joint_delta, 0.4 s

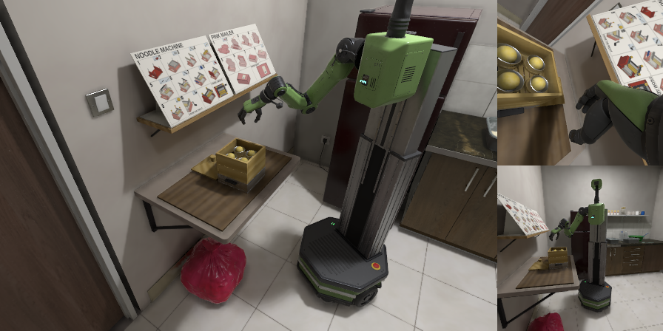R joints 6 32 127 -100 16, 452 -361 248, -6 -37 -92, 96 -28 5, 44, tips 15 18 124, 24 76 125, 6 77 125, -10 40 65. Torso joints 822. Base. Camera 995 727 828, -36 -74 -57, -90 45 -1

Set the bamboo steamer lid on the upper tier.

R523528360591500491t500504499i500495499m500496500r500500500 B500500500
